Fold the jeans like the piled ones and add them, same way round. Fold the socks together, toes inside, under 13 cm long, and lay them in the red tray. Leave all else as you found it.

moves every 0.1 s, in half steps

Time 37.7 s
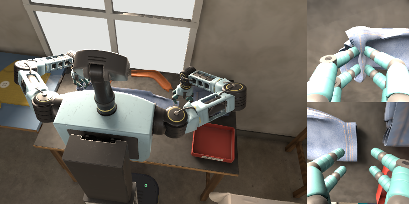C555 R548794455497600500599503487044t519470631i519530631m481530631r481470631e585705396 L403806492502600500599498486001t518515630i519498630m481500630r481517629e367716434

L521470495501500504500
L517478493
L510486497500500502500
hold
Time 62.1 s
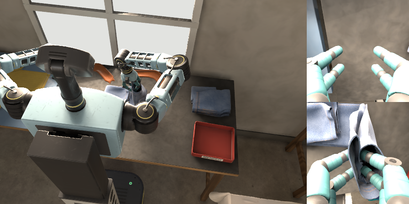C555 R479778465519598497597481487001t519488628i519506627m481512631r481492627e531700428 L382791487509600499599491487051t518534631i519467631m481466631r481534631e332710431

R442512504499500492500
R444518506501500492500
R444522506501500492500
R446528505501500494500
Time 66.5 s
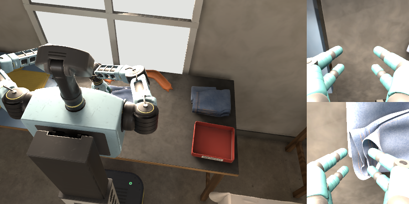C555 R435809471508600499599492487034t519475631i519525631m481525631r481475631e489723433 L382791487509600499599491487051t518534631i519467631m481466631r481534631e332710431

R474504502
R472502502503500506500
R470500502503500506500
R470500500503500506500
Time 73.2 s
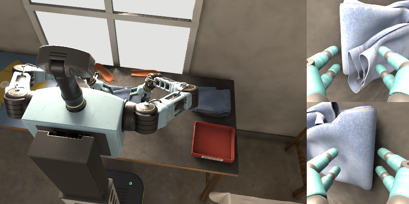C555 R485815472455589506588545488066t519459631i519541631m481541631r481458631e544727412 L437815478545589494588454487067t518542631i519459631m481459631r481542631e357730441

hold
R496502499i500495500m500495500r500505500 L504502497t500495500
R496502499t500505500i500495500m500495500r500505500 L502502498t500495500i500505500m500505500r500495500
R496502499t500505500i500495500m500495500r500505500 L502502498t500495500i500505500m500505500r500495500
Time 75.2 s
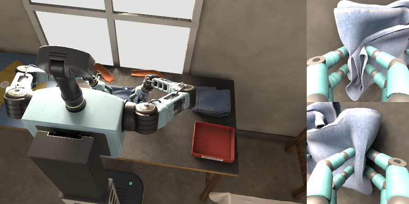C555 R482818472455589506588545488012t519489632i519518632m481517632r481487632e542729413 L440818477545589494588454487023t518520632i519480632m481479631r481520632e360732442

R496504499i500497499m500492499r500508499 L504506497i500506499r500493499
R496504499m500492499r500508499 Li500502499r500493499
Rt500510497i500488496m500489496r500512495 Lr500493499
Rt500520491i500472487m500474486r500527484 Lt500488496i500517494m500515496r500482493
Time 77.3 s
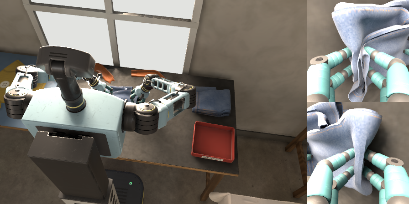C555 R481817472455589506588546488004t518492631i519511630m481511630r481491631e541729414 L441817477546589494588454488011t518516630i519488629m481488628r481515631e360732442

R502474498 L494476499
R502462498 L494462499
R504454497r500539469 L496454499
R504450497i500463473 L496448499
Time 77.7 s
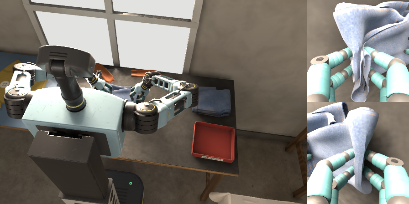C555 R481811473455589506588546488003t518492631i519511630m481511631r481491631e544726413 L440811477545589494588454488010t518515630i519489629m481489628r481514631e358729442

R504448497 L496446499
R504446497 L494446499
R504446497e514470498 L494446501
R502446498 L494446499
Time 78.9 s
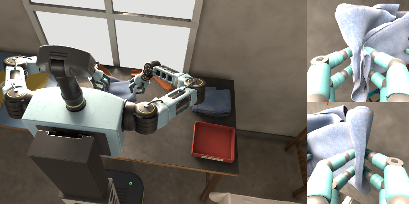C555 R481792472455589506588546488003t517492630i519511630m481512631r481491631e549717411 L440792477545589494588454488009t518515630i519489629m481489628r481514631e352720443

hold
hold
L496498499 B501495500
B503486500
B505475500
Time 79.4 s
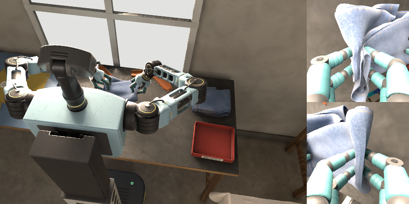C555 R483792473455589506588545488003t517492630i519511630m481512631r481491631e552717411 L442792477546589494588454488009t518515630i519489629m481489628r481514631e355720443

B507466500
B509457499
B511450499
B512444499
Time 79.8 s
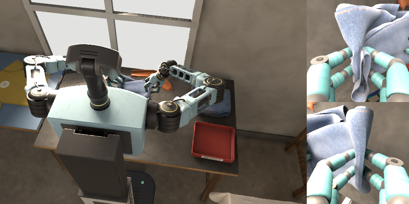C555 R505792474455589506588545488003t517492630i519511630m481512631r481491631e570717412 L464792479546589494588454487009t518515630i519489629m481489628r481514631e373720445

B512440500
B513438500
B513437499
B513437499
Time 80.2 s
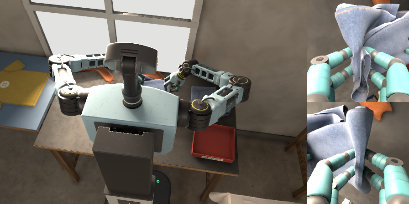C555 R533792476455589506588546488003t517492630i519511630m481512631r481491631e597717414 L492792481545589493588454487010t518515630i519489629m481489628r481514631e400720447

B513439499
B512443499
B510449499
B509457500
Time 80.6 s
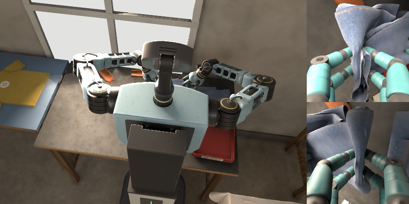C555 R558793478455589506588546488003t517492630i519511630m481512631r481491631e623717416 L517793483545589493588454487010t518515630i519489629m481489628r481514631e426720449

B508465500
B506474500
B503484500
R500496498
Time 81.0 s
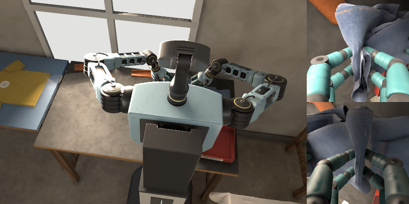C555 R568793478455589506588546488003t517492630i519511630m481512631r481491631e635717417 L527793483545589493588454487009t518515630i519489629m481489628r481514631e437720450

hold
hold
hold
hold
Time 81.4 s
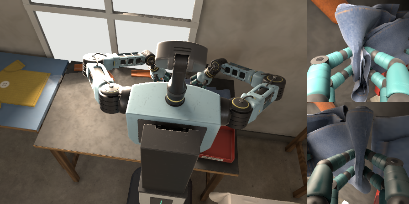C555 R567792478455589506588545488003t517492630i519511630m481512631r481491631e635717416 L526792483546589493588454487010t518515630i519489629m481489628r481514631e438720450

hold
hold
hold
R498498498 L499498496
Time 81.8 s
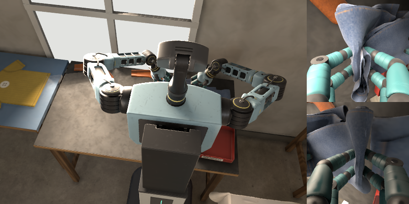C555 R567792478455589506588546488003t517492630i519511630m481512631r481491631e635717416 L526792483545589493588454487010t518515630i519489629m481489628r481514631e438720450

R504496497500500500500 L504496497
R514494496 L512494496
R525490492 L520490495
R533486491 L529486492
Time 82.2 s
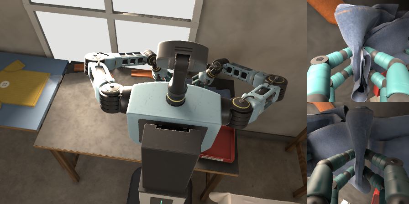C555 R570792478455589506588546488003t517492630i519511630m481512631r481491631e636716415 L529792483545589493588454487009t518515630i519489629m481489628r481514631e439720450

R543482488 L539482488
R551482487 L547482487500498500500
R557484486 L551484487
R559486487 L553486488
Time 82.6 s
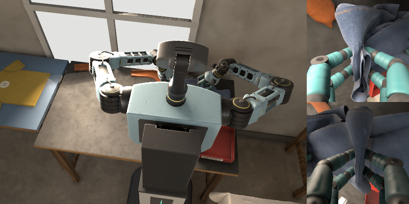C555 R578789476455589506588546488003t517492630i519511630m481512631r481491631e639715411 L537789481545589493588454488009t518515630i519489629m481489628r481514631e444720452

R559490487 L553488488
R559494487500500498500 L555492488
R559496487 L555496488
R561498487 L557498488
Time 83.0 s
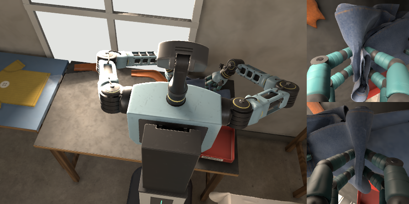C555 R588789474455589506588546488003t517492630i519511630m481512631r481491631e643714406 L547789479545589493588454488009t518515630i519489629m481489628r481514631e452720454

R563500487 L557500488
R562502485 L557500488
R563502487 L557500488
R561502487 L555500488
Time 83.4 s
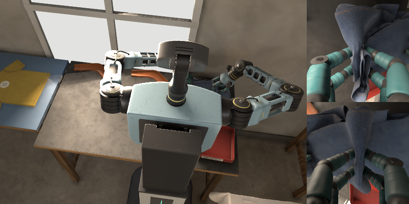C555 R598789472455589506588546488003t517492630i519511630m481512631r481491631e645713401 L557789477545589493588454488009t518515630i519489629m481489628r481514631e461721456

R559502487 L553502488
R557504488 L551504489
R555508488 L551508489
R553514488 L549512489
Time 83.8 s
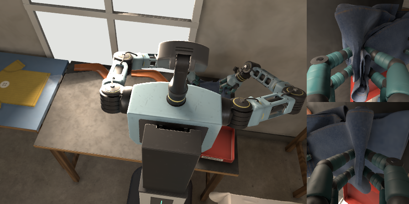C555 R608791471455589506588546488003t517492630i519511630m481512631r481491631e647713397 L567791475545589493588454488009t518515630i519489629m481489628r481514631e470723455

R551524489 L545522489
R547534489 L541532490
R535542493 L529540494
R521546495 L518544495
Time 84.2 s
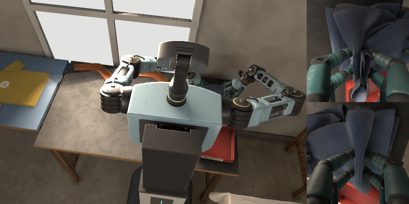C555 R615796470455589506588546488003t517492630i519511630m481512631r481491631e647715397 L574795474545589493588454488009t518515630i519489629m481489628r481514631e479726453

R510544497e490512518 L506544497
R504540497 L498540498
R502532498 L496532499
R502524498 L496524499
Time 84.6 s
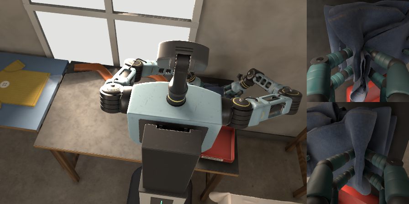C555 R616804469455589506588546488003t517492630i519511630m481512631r481491631e645717399 L575803474545589494588454488009t518515630i519489628m481489628r481514631e482729451

R502514498 L496516499
hold
R500506498
hold
hold
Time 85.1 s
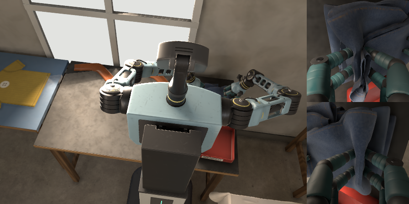C555 R616805469455589507588546488003t517492630i519511630m481512631r481491631e645718399 L575804474546589494588454488009t518515630i519489628m481489627r481514631e482730450

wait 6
R502502498t501526484i500464474m500463473r500537471 L494504501t500475487i500532479m500529482r500462474
R504500497t501513492i500477486m500476485r500523484 L492502501t500485493i500520489m500517491r500475485
R506498497t501492499i500501498m500501497r500497497 L490498501t500503499i500497500m500496501r500499497
R508496497t501481501i500516501m500516500r500482500 L488498500t500512501i500483502m500484503r500513500
R512494496t501480501i500519501m500519501r500481500 L486496500t501512501i500481502m500482503r500513500
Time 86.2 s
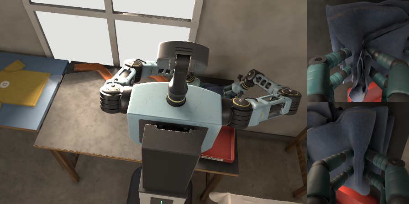C555 R617805469455589506588546488010t518487629i519513630m481513629r481487630e645717399 L574803474546589494588454488016t518519630i519487629m481486628r481518631e481729451

R512494496t501483501i500517501m500518501r500483500 L484496500t501511501i500483502m500483502r500512500
R514494496t500494500i500507500m500507500r500493500 L480494501t500505501i500492501m500492501r500506500
R516496496t500501500m500502500r500499500 L480494499t500500501i500499500m500499500r500501500
R516496496i500499500m500498500 L480494501t500497500i500505500m500506500r500495500
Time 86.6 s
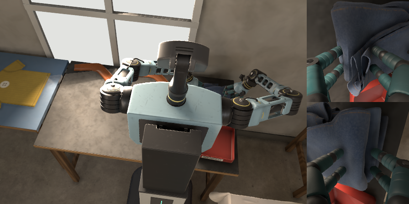C555 R620804469455589506588545488044t519470631i519529631m481530631r481470631e645717398 L571803475545589494588454488045t519530631i519469631m481469631r481530631e478729452

R516496496 L480496501t500491498i500514498m500514498r500487498
R516494496 L480496501t500487496i500521495m500521495r500480495
R516494496 L478496501t500490497i500515496m500514496r500486496
R518498495t500502500i500496500m500497500r500504500 L476498501t500494500i500506499m500506499r500493499
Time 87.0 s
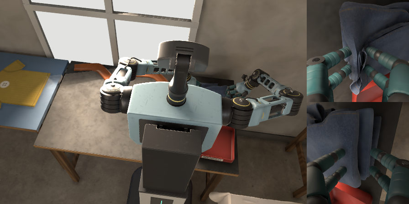C555 R623804468455589506588545488041t519471631i519529631m481529631r481471631e646717398 L568802475545589494588454488019t519520629i519485628m481484628r481517628e475728452

R520500495t500506499i500491498m500492499r500509499 L474500502t500498501i500500501m500501501r500498501
R520502495t500507499i500490498m500491498r500510498 L474502502t500499501i500499501m500500501r500499501
R520502495i500494499m500494499r500506499 L474502502
R520504495t500495501i500507501m500506501r500494501 L474502502i500499500m500500501r500499500
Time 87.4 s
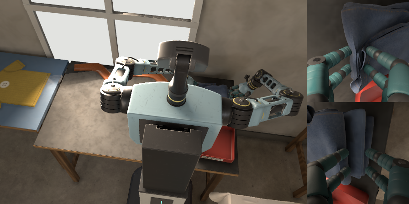C555 R627804468455589506588545488026t519478630i519520629m481521629r481480629e646717397 L564803476545589494588454488021t519521630i519483630m481483630r481518630e471728453

R521504495 L474502502i500499501m500499500r500499500
R520504495 L474504502t500499500i500498501m500499500r500500501
R521502495i500503501 L474504502
R520502495 L474504502
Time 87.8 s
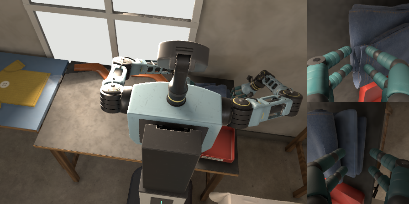C555 R630805467455589506588545488040t519472631i519528631m481528631r481472631e645718398 L560803476545589494588454488022t519520631i519482630m481482630r481519631e468728453

R520502495 L474504502
R514502496 L482502499
hold
hold
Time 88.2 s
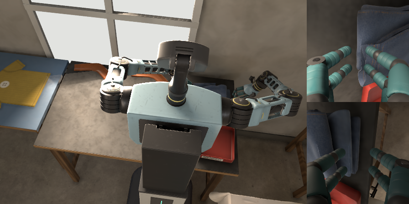C555 R633805467455589506588545488041t519472631i519528631m481528631r481472631e645718398 L557804477545589494588454488022t519520631i519481631m481481630r481519631e465729453

hold
R494494499t500494500i500506500m500506500r500494500 L498494498i500499500m500499500r500500499
R490488499r500493500 L498490498t500503501i500496501m500496501r500504500
R484480500t500495500 L496484499t500509501i500489501m500489501r500510500
R478474501i500503500m500503500 L494478499t500513500i500486500m500486500r500514500
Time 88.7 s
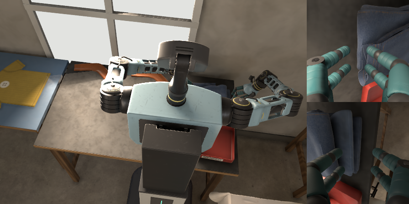C555 R632804467455589506588545488051t519466631i519533631m481533631r481467631e646717397 L557803477545589494588454488030t519524631i519478631m481477631r481522631e464728453

R470474502 L492472499i500488500m500488500r500512500
R464478503 L488468500500500502500m500493500
R460486504 L480464501501500504500i500497500
R458492504 L474464502501500508500
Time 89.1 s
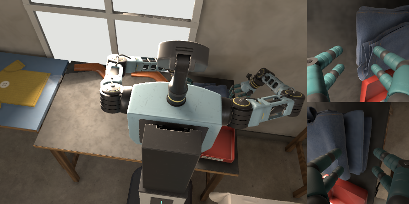C555 R627801468456589506588545488053t519465631i519534631m481534631r481466631e646716396 L555798477544589494589455488051t519534631i519466631m481466631r481534631e462725454

R456494504 L466464503502500512500
R458496504 L460466504502500516500
R462498503 L458470504503500518500e489464510
R468500503 L456474504503500518500
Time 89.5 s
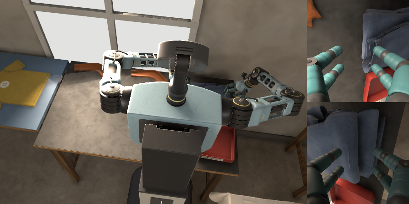C555 R621800469455589506588545488053t519465631i519534631m481535631r481465631e646716397 L550793478538592495591461488051t519534631i519466631m481466631r481534631e459720456

R474504502 L458480502501502518500
R478508499 L456484504501502520500
R482512501 L458486504501500518500
R486514500 L462490503502500516500
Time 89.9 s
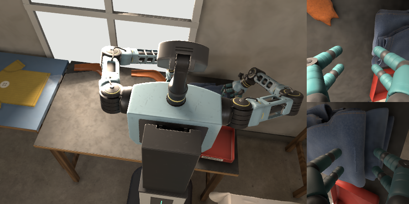C555 R616802469455589506588545488053t519465631i519534631m481535631r481465631e646717398 L542789479527596496595473487051t519534631i519466631m481466631r481534631e457715457

R492512499 L470492502502500512500
R493508497 L478496501501500510500
R495504497 L486498500
hold
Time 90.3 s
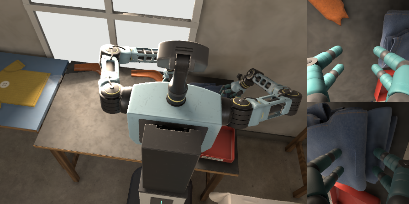C555 R615803469455589506588545488053t519465631i519534631m481535631r481465631e645717398 L537788479521598497597479487051t519534631i519466631m481466631r481534631e456714457

R498500498
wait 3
Ri500501500
Rt500505500i500495500m500495500r500505500
R498500498
R496500499t500505500i500495500m500495500r500505500
